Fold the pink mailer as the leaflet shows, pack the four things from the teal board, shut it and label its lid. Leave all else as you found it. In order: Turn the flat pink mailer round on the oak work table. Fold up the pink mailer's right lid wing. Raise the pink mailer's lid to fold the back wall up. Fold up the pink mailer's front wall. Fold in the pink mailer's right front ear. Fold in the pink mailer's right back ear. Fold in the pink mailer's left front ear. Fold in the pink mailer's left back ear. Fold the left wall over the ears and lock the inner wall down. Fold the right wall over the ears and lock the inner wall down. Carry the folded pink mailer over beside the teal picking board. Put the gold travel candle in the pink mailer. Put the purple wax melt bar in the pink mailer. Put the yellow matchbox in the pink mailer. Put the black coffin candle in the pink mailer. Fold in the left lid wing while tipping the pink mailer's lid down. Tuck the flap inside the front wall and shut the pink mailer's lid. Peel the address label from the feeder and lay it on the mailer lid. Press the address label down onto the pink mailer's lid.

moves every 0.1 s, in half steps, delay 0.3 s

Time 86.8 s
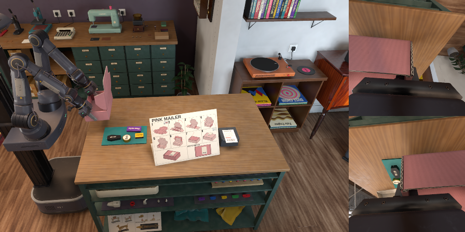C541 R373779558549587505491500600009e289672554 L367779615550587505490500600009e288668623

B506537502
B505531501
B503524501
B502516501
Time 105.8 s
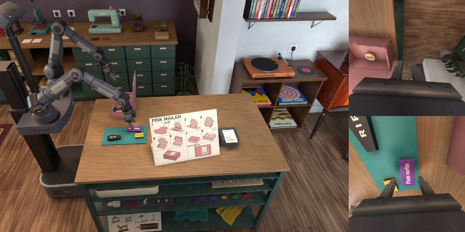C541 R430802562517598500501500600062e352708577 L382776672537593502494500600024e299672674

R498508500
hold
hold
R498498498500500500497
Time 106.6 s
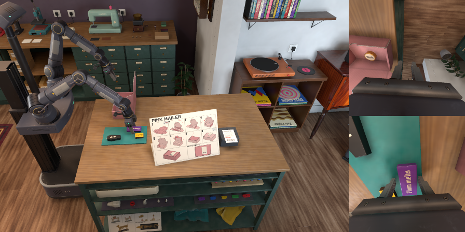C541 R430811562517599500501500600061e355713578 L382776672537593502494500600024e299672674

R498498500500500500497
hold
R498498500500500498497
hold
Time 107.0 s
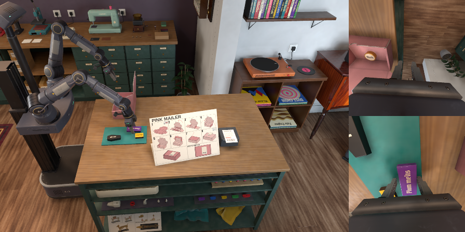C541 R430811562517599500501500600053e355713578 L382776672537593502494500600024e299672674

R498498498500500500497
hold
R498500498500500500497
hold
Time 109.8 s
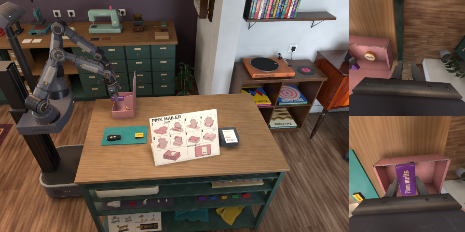C541 R396785623517599501495500600045e317692609 L382776672537593502494500600024e299673674

R504586511
R501574496
R499556494
R497536496
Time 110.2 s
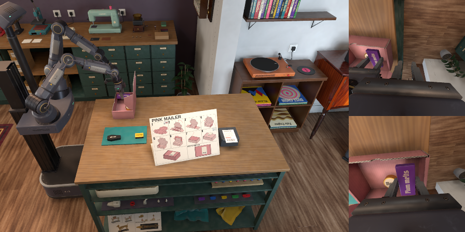C541 R401798640517599501495500600045e323707618 L382776673537593502494500600024e299673674

R498518498500500500508
hold
hold
hold
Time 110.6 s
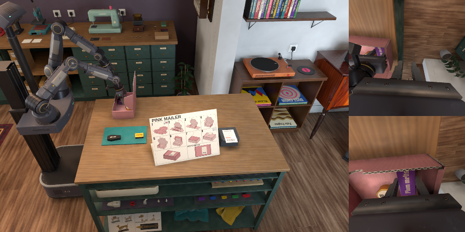C541 R401811640517599501495500600045e327713620 L382776672537593502494500600024e299673674

hold
hold
hold
hold
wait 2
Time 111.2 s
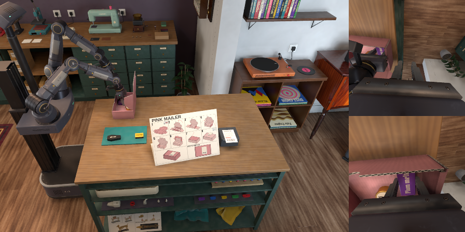C541 R401812640517599501495500600050e327714620 L382776672537593502494500600024e299673674

hold
hold
R499498496
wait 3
R483446497
R466394493
R458376476e442418477
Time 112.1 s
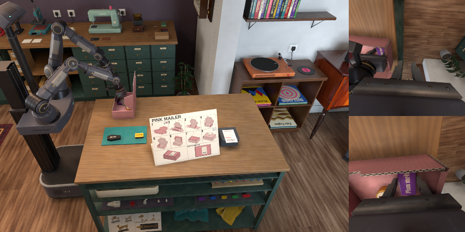C541 R402812640517599501495500600053e327714620 L382776672537593502494500600024e299673674

R465394448
R478434413500500500500
R488472380500500500504
R493492365
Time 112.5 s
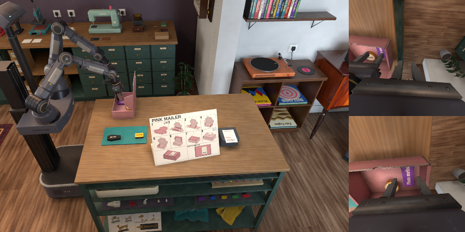C541 R396795638517598501495500600053e319701617 L382776673537593502494500600024e299672674

R495496362e510462439
R495498364e514468440
R496500368e520472435
R508502368e531482431
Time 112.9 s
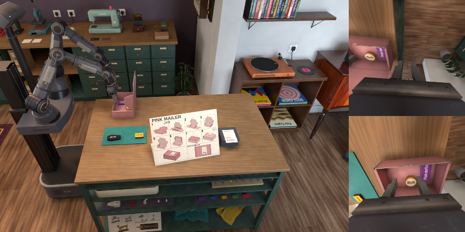C541 R393786615517598501495500600053e316688605 L382776672537593502494500600024e299672674

R528508374e544498436
R559514388498498500500e567520446
R588520409500496500500e585540454
R601526423500496500500e590558462
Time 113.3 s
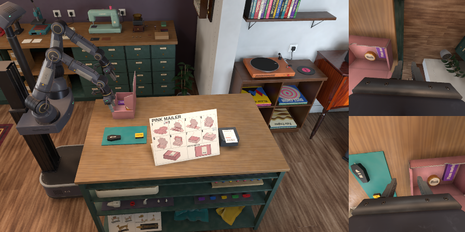C541 R393786587517598502494499600057e320682590 L382776672537593502494500600024e299672674

R606526428500496498500
R608526429500496498500
R607524432500496498500
R603524434500496498500
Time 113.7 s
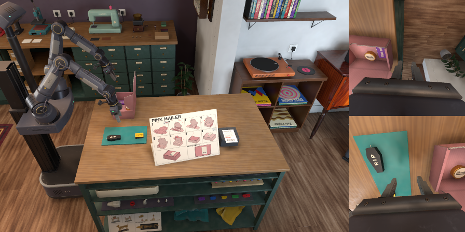C541 R410790566517599502492500600057e336689580 L382776672537593502494500600024e299672674

R596522440
R565516458
hold
hold
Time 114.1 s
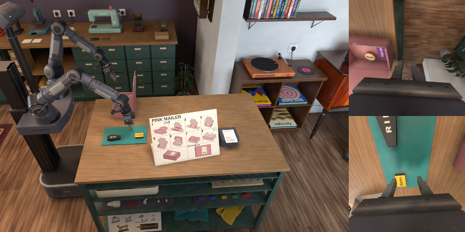C541 R433796551517599502489500599057e353707569 L382776672537593502494500600024e299673674

R499496504
R500498502500498500500
hold
R498498500
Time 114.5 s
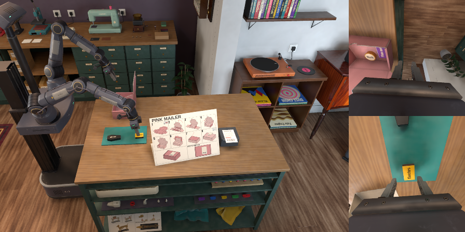C541 R442798545517598502489500599057e359717563 L382776672537593502494500600024e299673674

hold
hold
hold
R496498503
hold
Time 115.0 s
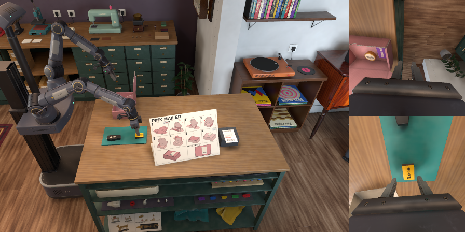C541 R442798545517599502488500599057e359717563 L382776672537593502494500600024e299673674

hold
hold
R498524500
R496550503
R496556503
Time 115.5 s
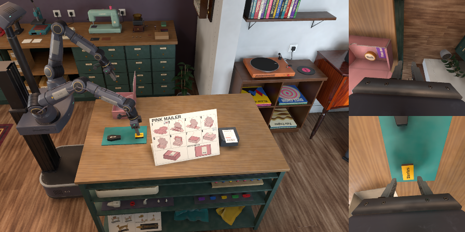C541 R442798546517598502488500599057e359717563 L382776672537593502494500600024e299673674

R498544500
R498526500
R496512501
R498504500
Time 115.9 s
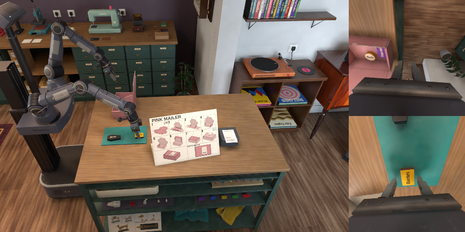C541 R442807546517599502488500599057e360721563 L382776672537593502494500600024e299673674

hold
hold
R498498498500500500497
hold
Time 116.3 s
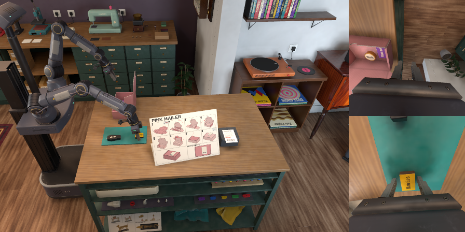C541 R442811546517598502488500599057e361723563 L382776672537593502494500600024e299673674

hold
R496498501
hold
R498498500500500500497
hold
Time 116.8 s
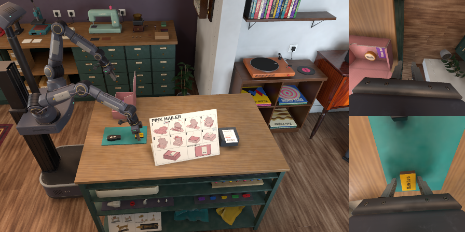C541 R442811546517599502488500599057e361723563 L382776672537593502494500600024e299673674

R498498500500500500497
hold
R498498500500500500497
hold
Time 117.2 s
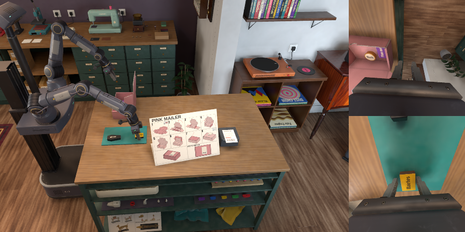C541 R442811546517599502488500599051e361723563 L382776672537593502494500600024e299673674

R498498500500500500497
hold
R498498500500500498497
hold
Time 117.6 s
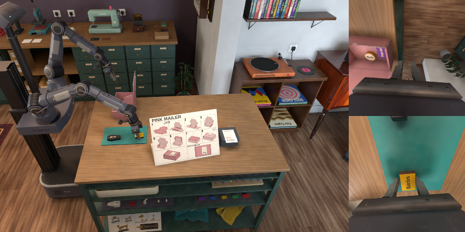C541 R442811546517599502488500599045e361723563 L382776672537593502494500600024e299673674

R496498501500500500497
hold
R498498498
hold
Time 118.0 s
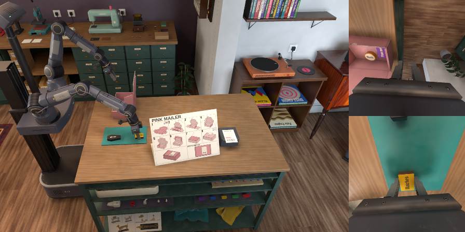C541 R442811546517598502488500599039e361723563 L382776672537593502494500600024e299673674

hold
hold
R496462501e496486509
R489428506
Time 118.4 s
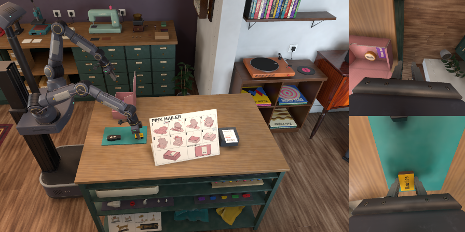C541 R442811546517599502488500599038e361723563 L382776672537593502494500600024e299673674

R460418526500502500500
R427434545500504500500
R404450562
R393466566500504500500
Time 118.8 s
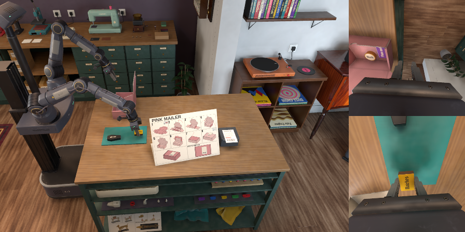C541 R440801547517598502488500599037e359718565 L382776672537593502494500600024e299672674

R391474567
R391476569500504502500e420436547
R392476571500504502500e418444547
R398476573
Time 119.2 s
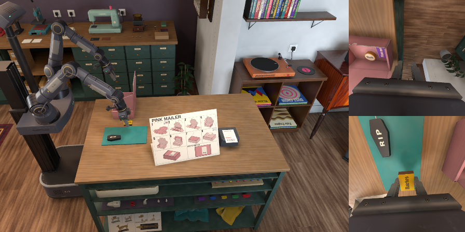C541 R420792560518598502491500600037e345697574 L382776672537593502494500600024e299672674

R420478591498502500500
R446484609
R479492620500502502500
R502498624e486530570
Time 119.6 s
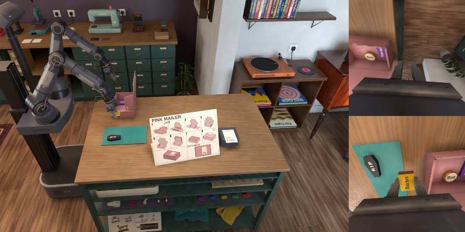C541 R398787576518598502493500600037e327684583 L382776672537593502494500600024e299672674

R512500630
R511506624
R507536607
R506570578
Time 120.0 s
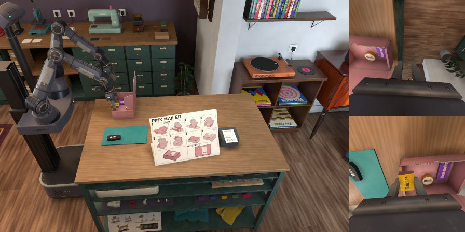C541 R395786602517599501494500600037e318685597 L382776672537593502494500600024e299673674

R504588540
R500586512e528546527
R499572496
R499556496
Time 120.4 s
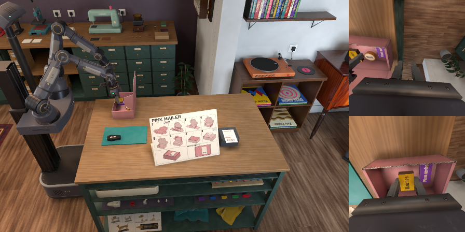C541 R397796623517599501494500600037e320695610 L382776672537593502494500600024e299673674

R499534496
R498518498500500498508
hold
R498500498
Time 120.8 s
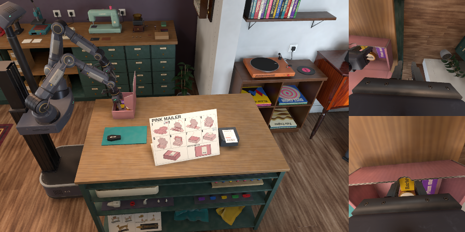C541 R397810624517599501494500600037e325703614 L382776672537593502494500600024e299672674

hold
hold
hold
hold
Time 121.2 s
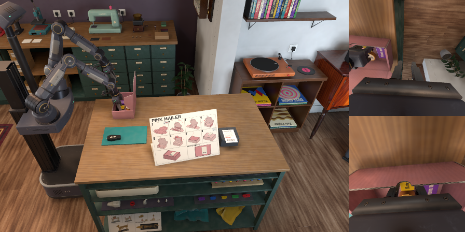C541 R397812624518598501494500600045e326705614 L382776672537593502494500600024e299672674

hold
hold
R500498498
R499498496
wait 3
R500448498
R499396496
R496376482
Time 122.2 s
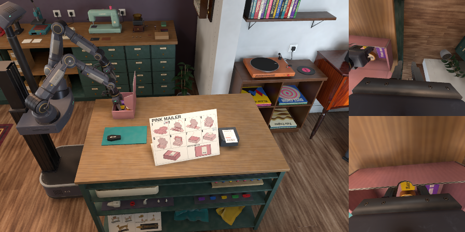C541 R397812623518598501494500600045e326705614 L382776672537593502494500600024e299672674

R494394458500500502513
R494432422e485454454
R493474393500500500500
R496502378500498500500
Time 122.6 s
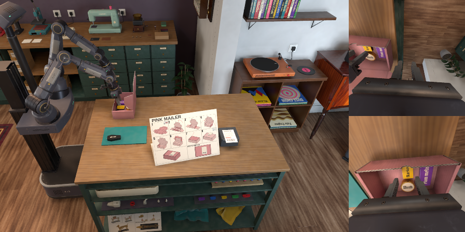C541 R397795622518598501494500600045e321696610 L382776672537593502494500600024e299672674

R501514371
R504520377500496500500
R504522379e535492440
R504522377498496500500
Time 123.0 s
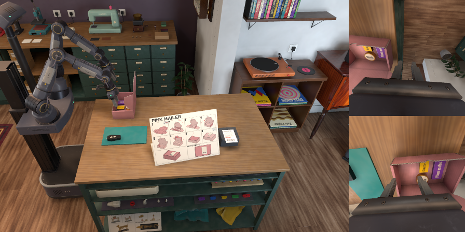C541 R396786601517598501494500600058e320686598 L382776672537593502494500600024e299673674

R504524377
R504524377500498500500
R504522379500496498500
R505520381
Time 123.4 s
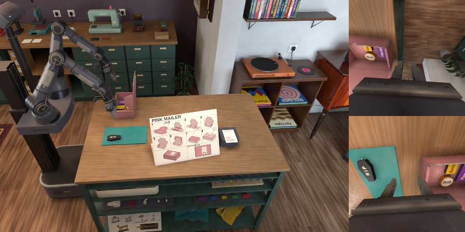C541 R397791575517599502491500600058e327684584 L382776672537593502494500600024e299672674

R504520387500498500500e530518437
R502514428500498500500
hold
R498496500
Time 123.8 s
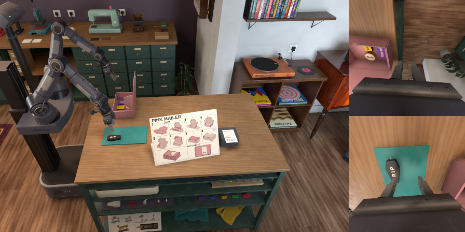C541 R398796549518598502489500599058e334685567 L382776672537593502494500600024e299672674

hold
hold
hold
R498500502
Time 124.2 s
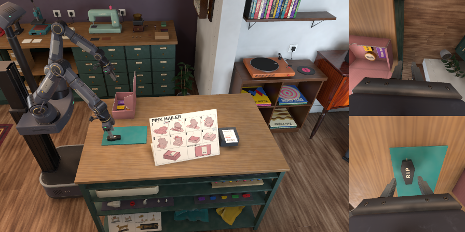C541 R399798540517598502488500599058e336687562 L382776672537593502494500600024e299673674

hold
hold
R498498502
hold
hold
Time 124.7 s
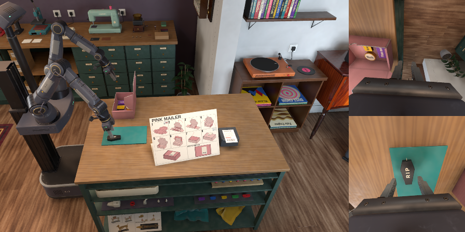C541 R399798540517598502488500599058e336687562 L382776672537593502494500600024e299673674

R500526498500502500500
R500552498
R498556498500502500500
R498542500
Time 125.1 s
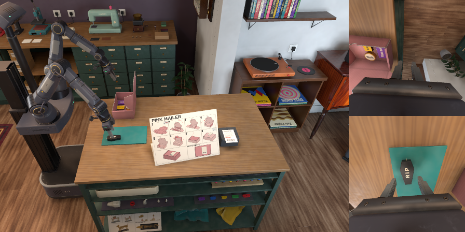C541 R399799540518598502488500599058e336687562 L382776672537593502494500600024e299673674

R496526501
R498512500
R498504500
hold
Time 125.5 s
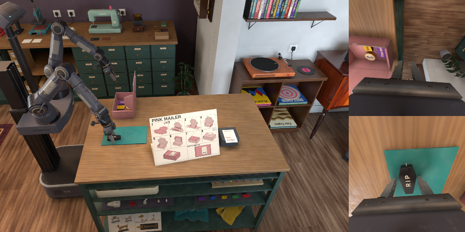C541 R399810540517598502489500599058e342692561 L382776672537593502494500600024e299673674

hold
R498498500500500500497
hold
hold
R498498500500500500497
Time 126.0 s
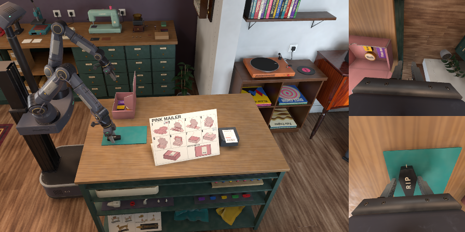C541 R399811540517598502489500599058e343693560 L382776672537593502494500600024e299673674

hold
R498498500500500500497
hold
R498500500500500500497
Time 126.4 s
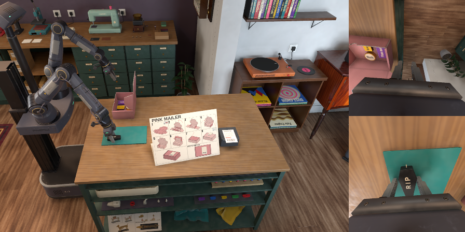C541 R399811540517598502489500599052e343693560 L382776672537593502494500600024e299673674

hold
R498498500500500500497
hold
R500498500500500500497
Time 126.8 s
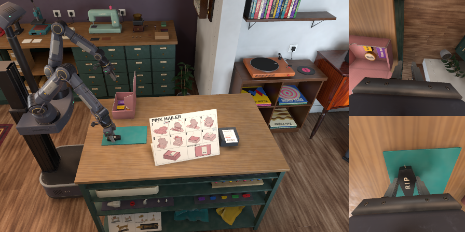C541 R399811540517599502489500599046e343693560 L382776672537593502494500600024e299673674

hold
hold
hold
hold
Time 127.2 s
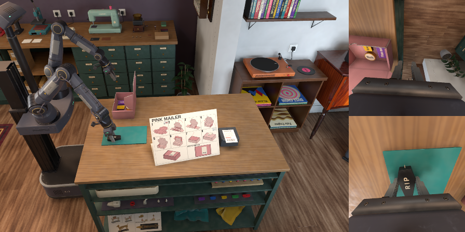C541 R399811540517599502489500599044e343693561 L382776672537593502494500600024e299673674

R496462501
R496426509
R489412545500502498500
R482424585e444460564
R479442610500504500500
R478454623500506500500
